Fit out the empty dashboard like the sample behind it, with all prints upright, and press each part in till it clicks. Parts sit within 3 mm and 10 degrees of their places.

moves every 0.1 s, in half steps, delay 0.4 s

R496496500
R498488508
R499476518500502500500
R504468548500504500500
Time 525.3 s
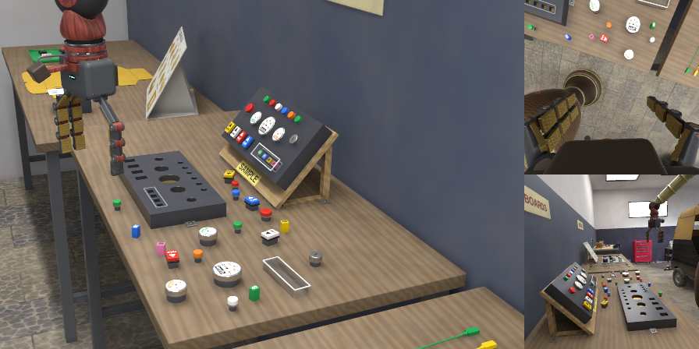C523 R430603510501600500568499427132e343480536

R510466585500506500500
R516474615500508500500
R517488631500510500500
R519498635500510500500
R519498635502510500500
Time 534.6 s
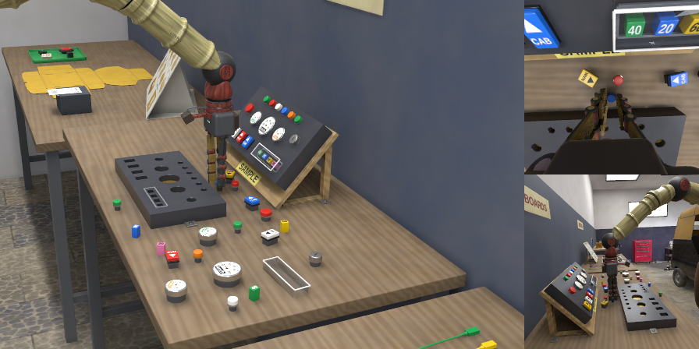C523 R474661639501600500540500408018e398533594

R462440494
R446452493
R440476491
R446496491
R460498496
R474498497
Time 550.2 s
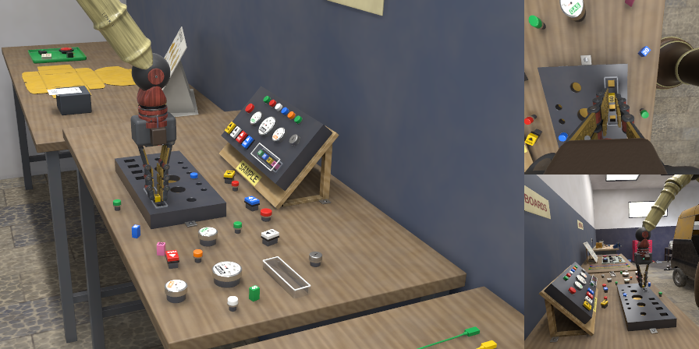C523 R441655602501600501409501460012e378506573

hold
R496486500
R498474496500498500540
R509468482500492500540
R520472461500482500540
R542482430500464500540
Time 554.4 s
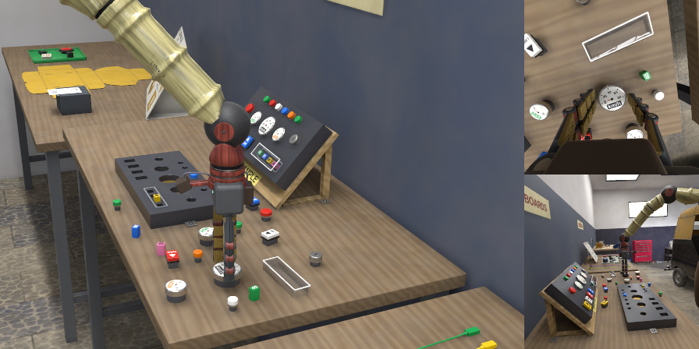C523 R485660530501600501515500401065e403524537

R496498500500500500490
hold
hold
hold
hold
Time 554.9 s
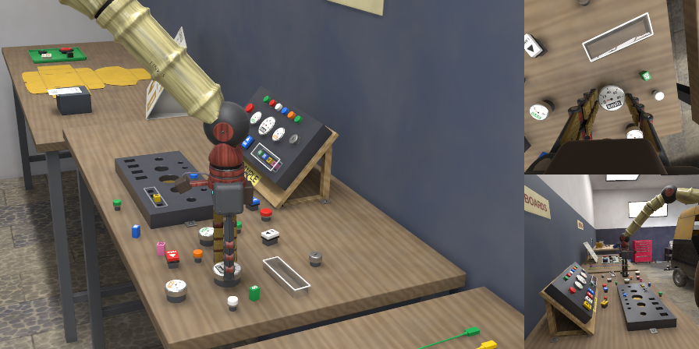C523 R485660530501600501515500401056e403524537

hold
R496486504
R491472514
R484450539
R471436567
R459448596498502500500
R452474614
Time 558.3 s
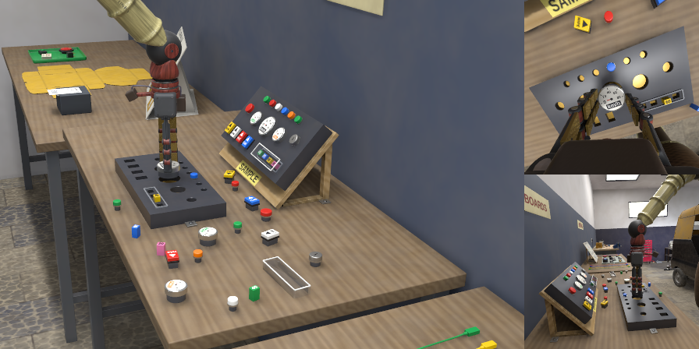C523 R443649636501600501510501400056e378510589

R500504498
R498508498
R498508498
R498512498
R498514498
R498516498
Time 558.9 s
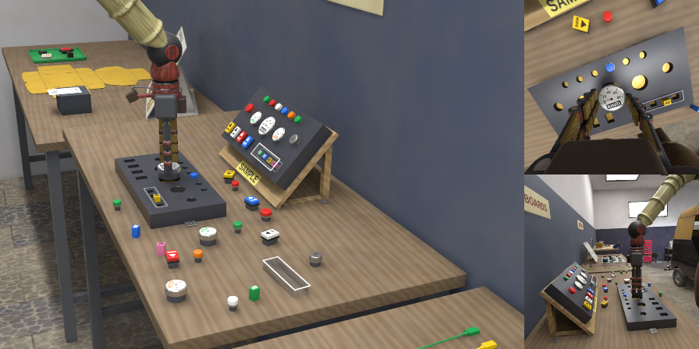C523 R443650635501600501510501400056e378511589

R498514498
hold
hold
R498510498
R498518498
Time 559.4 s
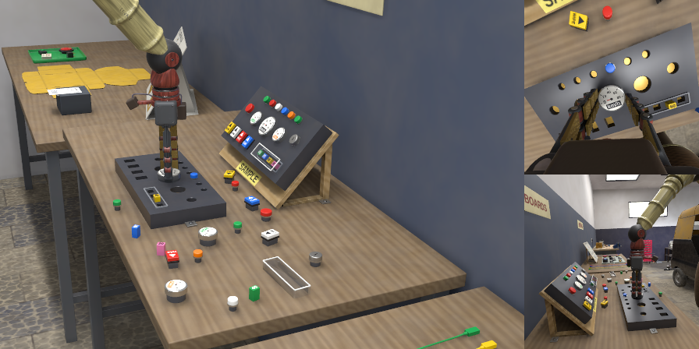C523 R443654635501600501510501400056e379513590

R498524498
R498530498
R498532498
hold
hold
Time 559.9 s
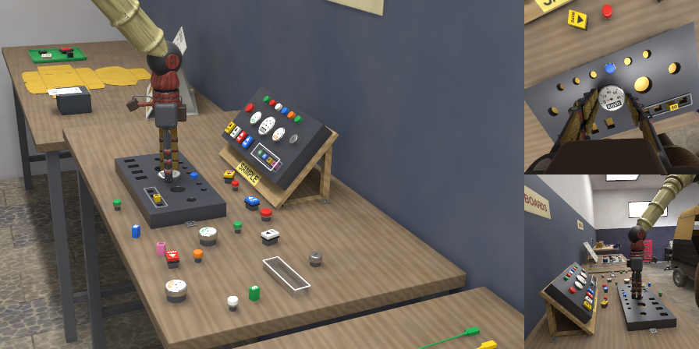C523 R443655635501600501510501400056e380514590

R498512496
R498498496
R498492496
R498490496
hold
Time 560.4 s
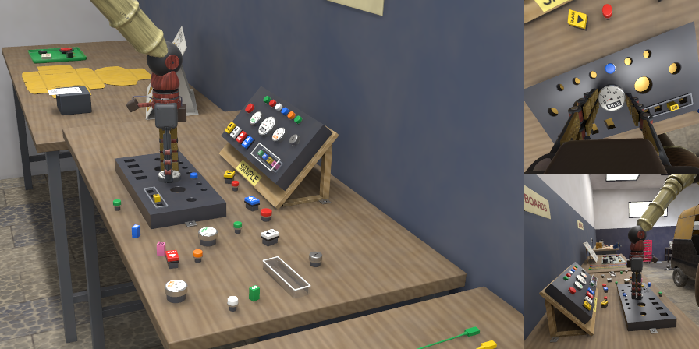C523 R443655635501600501510501400056e381515591

hold
R498488498
hold
hold
R498492498500500500510
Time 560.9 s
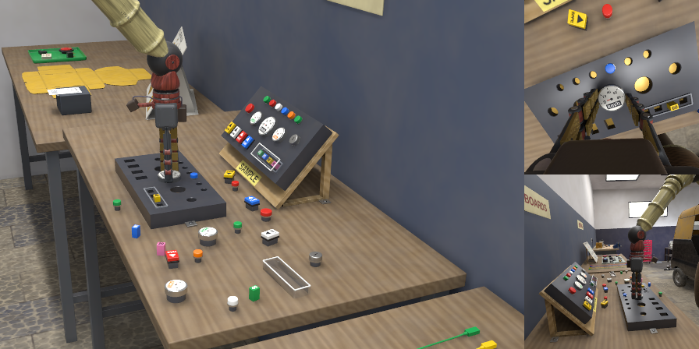C523 R443655635501600501510501400056e380514590

R498496498500500500507
hold
hold
hold
hold
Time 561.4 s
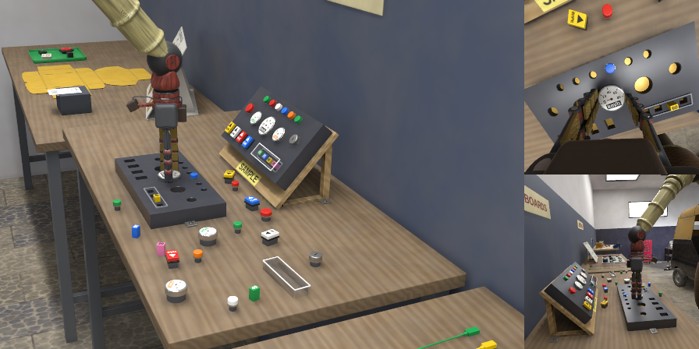C523 R443655635501600501509501400056e380513590

hold
hold
hold
R498486496
R498474494
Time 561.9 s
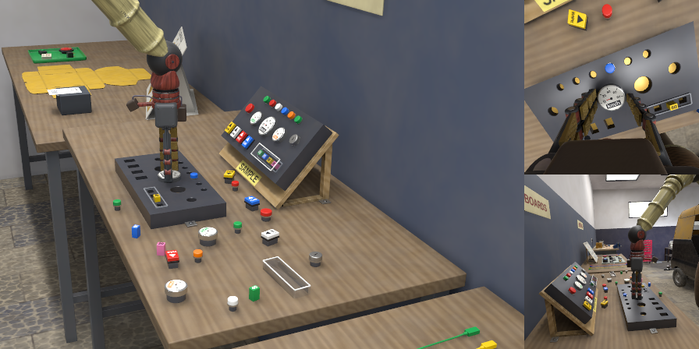C523 R443655635501600501510501400063e380514590

R505468482
R512470461500500500468
R524480427
R533490398
R540498380
R542498374
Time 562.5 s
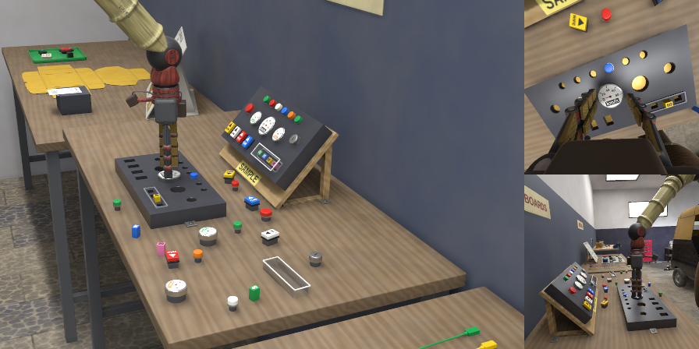C523 R444651634501600501510501400063e379511588

R543498372
R543498372
R540498374
R540498374
R540498374
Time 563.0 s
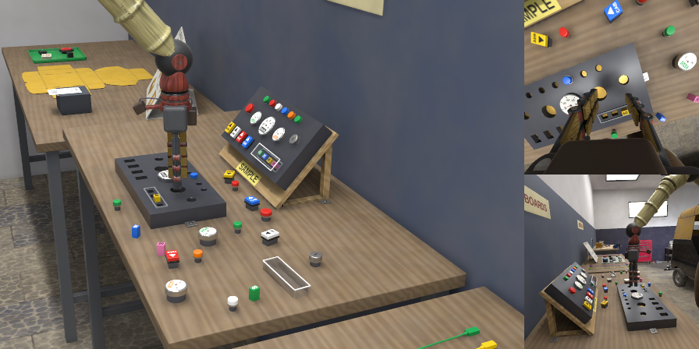C523 R453649608501600502509502400053e382508575

R542496374
R542496374
R540498374
R540496374
R540496374
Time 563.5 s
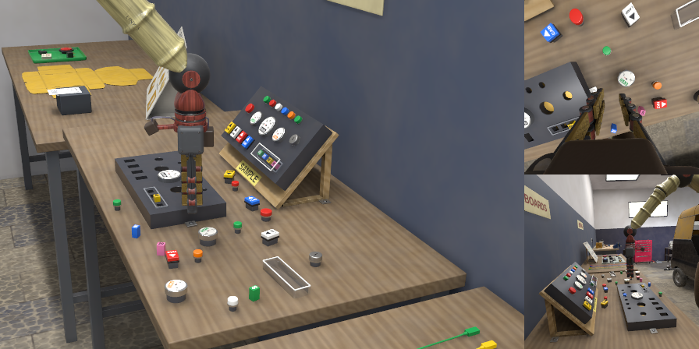C523 R465649574501600502510502400031e388509558

R540496374
R540500376
R540512384
R533524394
R526528415
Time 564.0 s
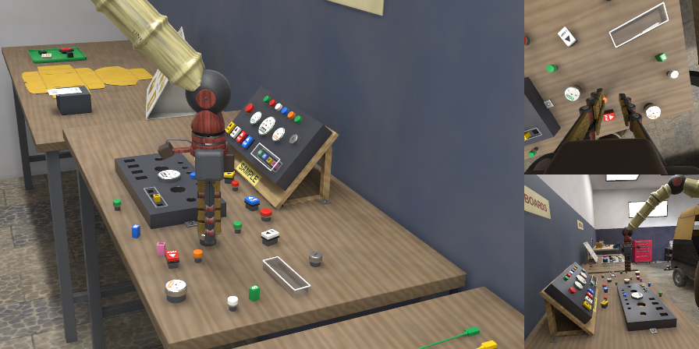C523 R477649539501600501510501400031e395513541

R519522439
R510512466
R503500486
hold
R498496500
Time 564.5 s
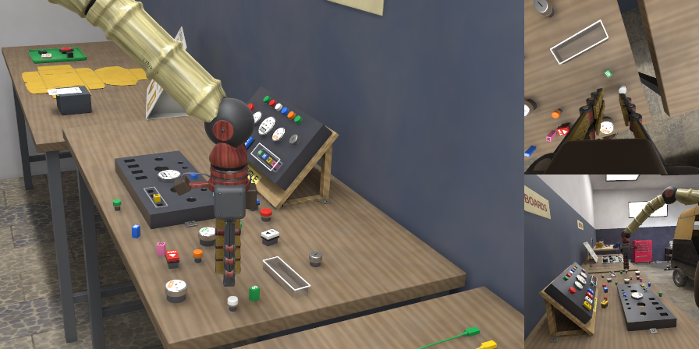C523 R487654510501600501509501400031e402524526

hold
hold
hold
hold
R496494502
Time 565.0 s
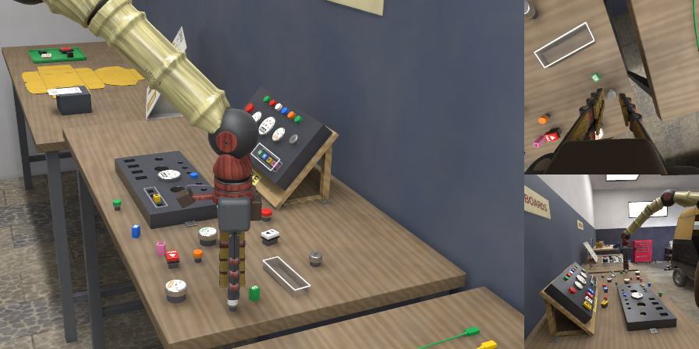C523 R489656505501600500510500400031e404526524

R496494504
hold
R496496502
hold
hold
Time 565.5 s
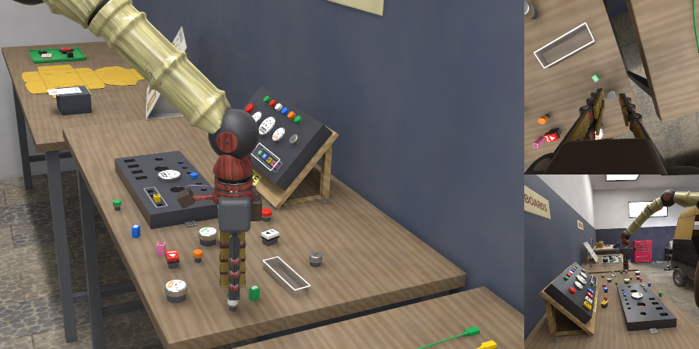C523 R489656505501600500510500400031e404526524

R496506500
R494514502
R494520502
R498516500500500500484
R498512500
R498506500
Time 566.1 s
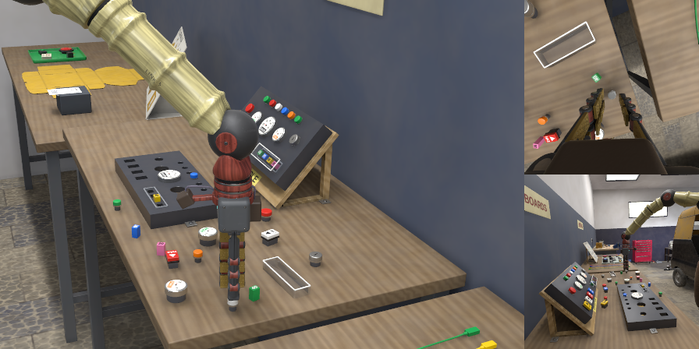C523 R488657505501600500510500400031e404527524

hold
hold
R496496500500500500481
hold
hold
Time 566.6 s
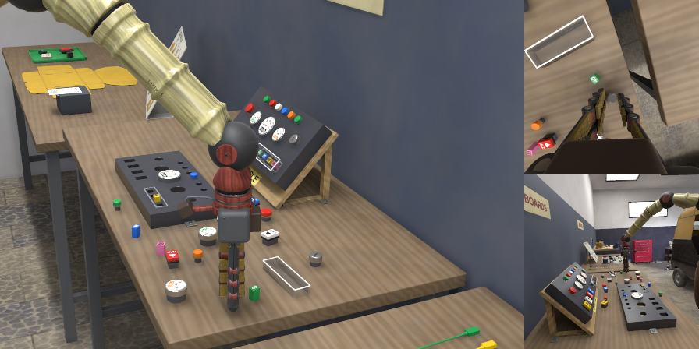C523 R488661505501600500510500400022e405529524

hold
hold
hold
R495486510
R491472524500502500500
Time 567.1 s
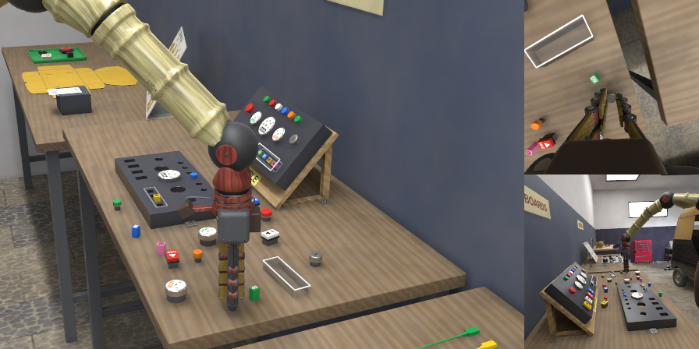C523 R488662505501600500510500400018e405529524

R485444555500506500500
R476426587500508500500
R470428611500510500500
R468450625500512500500
R470474627502512502500
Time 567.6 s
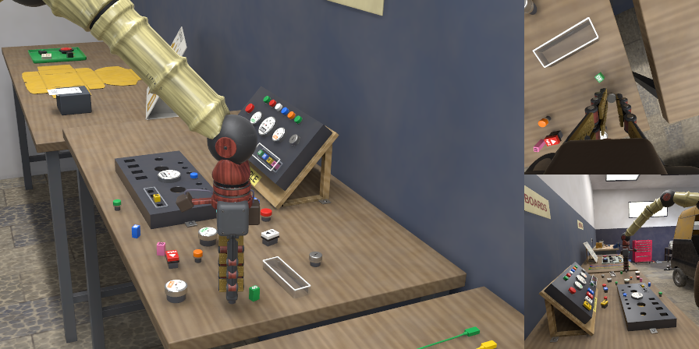C523 R488658509501600500508500400017e404527525

R470490627502512502500
R468498625502512502500
R466498626502512500500
R466494626502512500500
R466496626502512500500
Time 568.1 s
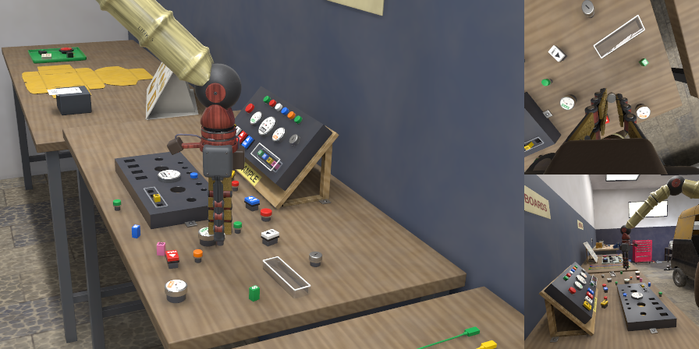C523 R480645540501600500498500400017e395514541

R468496627502512500500
R468498627502512500500
R468498627502512500500
R468498627502512500500
R468496627502512500500
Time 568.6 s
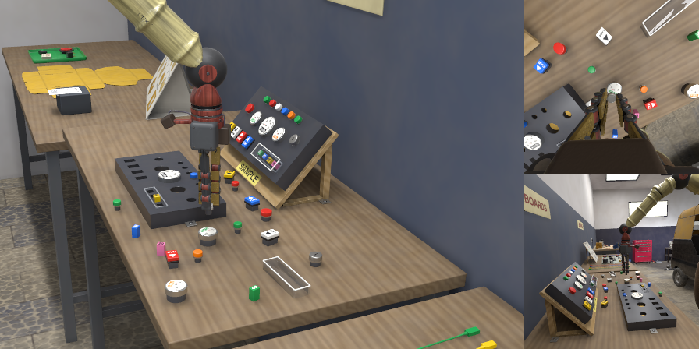C523 R472645574501600500487500401017e391510557

R468496627502512500500
R468496627502512500500
R470496625502512500500
R470502617502512500500
R473510605502510500500
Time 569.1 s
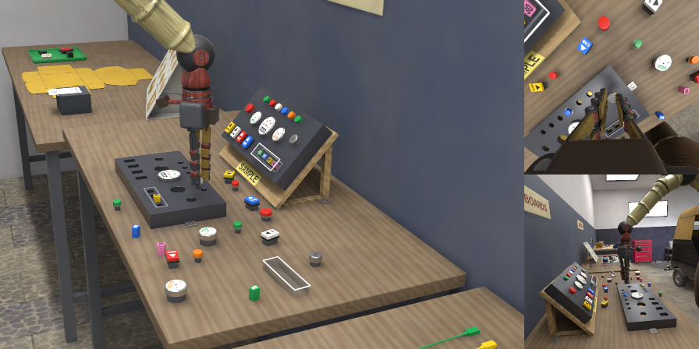C523 R463645608501600500476500403017e387511574

R478518581502508500500
R485520557502506500500
R492512532
R495504514502502500500
hold
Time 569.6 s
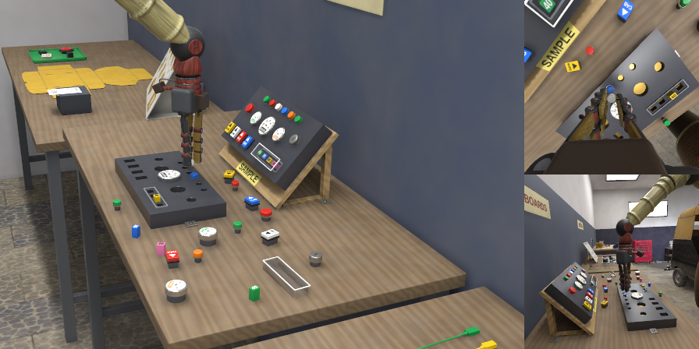C523 R456647639501600500466500406017e384516590

hold
R500498498
hold
hold
hold
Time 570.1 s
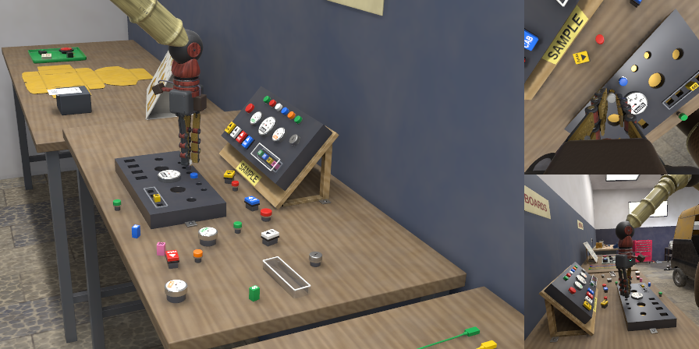C523 R454650646501600501463501407017e384519595

R498496496
R500496494
hold
hold
hold
R498502498
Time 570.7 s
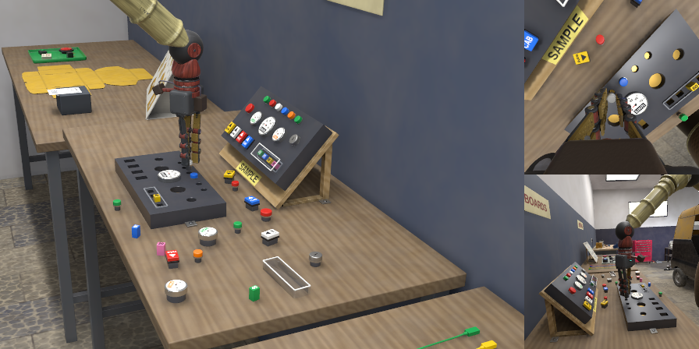C523 R454650646501600501464501407017e384519595

R498506498
R498508498
R498508498
R498510498
R498512498
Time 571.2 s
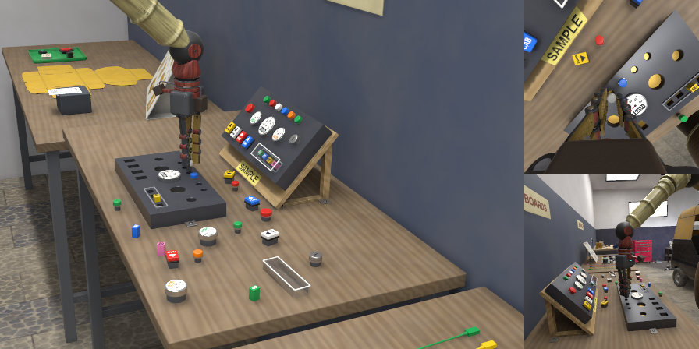C523 R454651645501600501463501407017e385520595

R498514498
R498510498
R498504498
hold
hold
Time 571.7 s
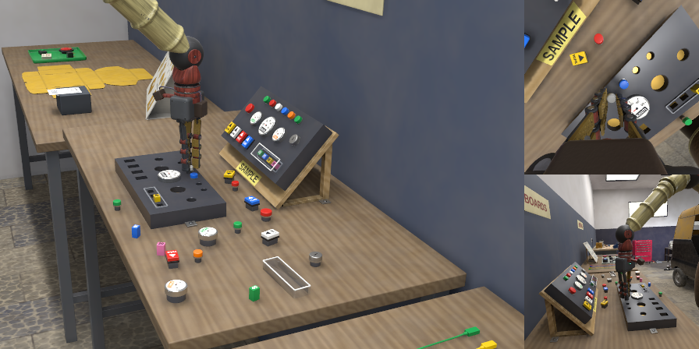C523 R454654646501600501463501407017e386521595

R498510498
R498520498
R498526496
R498532496
hold
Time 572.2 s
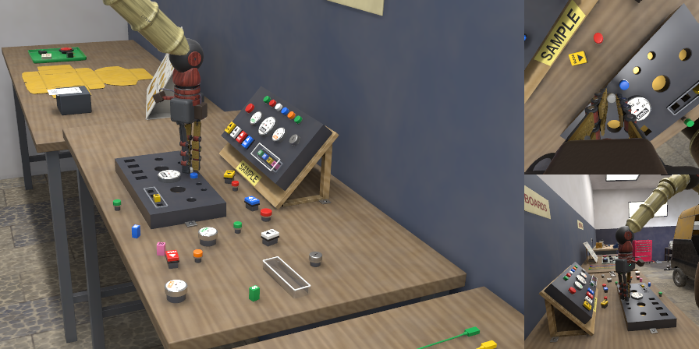C523 R455655646501600501463501407017e386522596

hold
hold
R498514496
R498498496
R498492496
